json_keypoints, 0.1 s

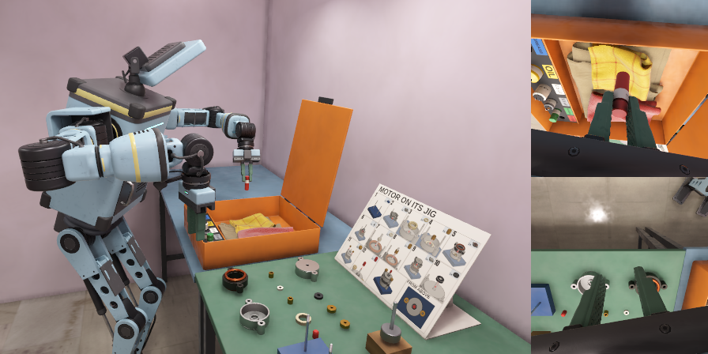R 424 -454 246, 0 -1 -100, -64 77 0, 36. L 457 201 196, 12 -39 -91, 96 29 0, 17. Base. Camera 660 -1285 642, -8 96 -28, 99 10 5
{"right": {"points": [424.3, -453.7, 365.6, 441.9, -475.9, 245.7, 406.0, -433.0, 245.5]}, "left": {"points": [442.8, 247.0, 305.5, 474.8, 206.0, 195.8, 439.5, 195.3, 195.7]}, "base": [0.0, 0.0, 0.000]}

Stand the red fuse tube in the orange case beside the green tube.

{"right": {"points": [424.3, -453.8, 365.5, 442.0, -475.9, 245.6, 406.0, -433.0, 245.4]}, "left": {"points": [432.9, 207.5, 305.3, 456.9, 163.8, 195.7, 437.5, 157.9, 195.6]}}
